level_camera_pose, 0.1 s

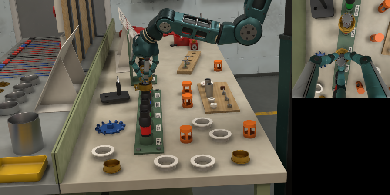R -40 499 1555, -10 96 25, 91 19 -38, 18, tips 0 -18 152, 15 9 153, -14 8 152. Base. Camera 668, -2 35 94, 100 7 0
R490625639490596525591519462018t500500500i500500500m500500500 B500500500

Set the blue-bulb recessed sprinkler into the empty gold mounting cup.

R490625639490596525591519462027t500493500i505503500m493504500
